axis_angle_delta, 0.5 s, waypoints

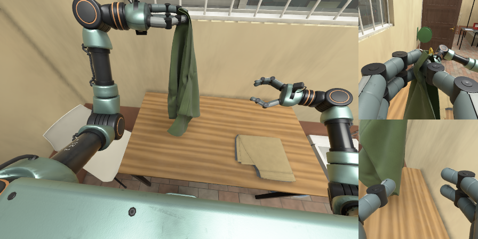R 567 -278 442, 34 92 -21, 88 -24 41, 55, tips 0 -37 145, 12 36 147, -12 35 147. L 561 46 691, 17 -98 -4, -99 -17 0, 0, tips 0 7 146, 12 -4 147, -12 -4 147. Base. Camera 126 6 831, 56 6 -83, 10 -99 0

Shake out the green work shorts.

right position: 0.0 0.0 0.1; rotation: -0.49 -0.64 0.59 0.7; gripper: 5.7; thumb: 0.0 0.0 0.0; index: 0.0 0.0 -0.1; middle: 0.0 0.1 0.0
left position: 0.0 0.1 0.0; rotation: -0.65 0.76 -0.01 0.5; thumb: 0.0 -2.5 -1.5; index: 0.0 2.0 -1.1; middle: 0.0 2.0 -1.1
base: -0.1 0.0 0.0
